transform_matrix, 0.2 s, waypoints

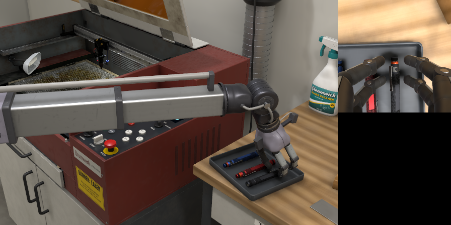R 276 -984 36, 13 -33 -94, -85 -53 6, 28, tips 19 -22 146, 18 22 147, -18 22 146, -18 -22 147. Camera -714 -724 746, 87 4 -48, 5 -100 0
matrix: 0.514 -0.847 0.134 0.276 -0.785 -0.528 -0.326 -0.984 0.347 0.063 -0.936 0.036; gripper: 0.028; thumb: 0.019 -0.022 0.146; index: 0.018 0.022 0.147; middle: -0.018 0.022 0.146; ring: -0.018 -0.022 0.147

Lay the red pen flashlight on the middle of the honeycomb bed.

matrix: 0.507 -0.852 0.132 0.281 -0.732 -0.506 -0.456 -0.972 0.455 0.135 -0.880 0.050; index: 0.018 0.023 0.147; middle: -0.018 0.023 0.146; ring: -0.018 -0.023 0.146
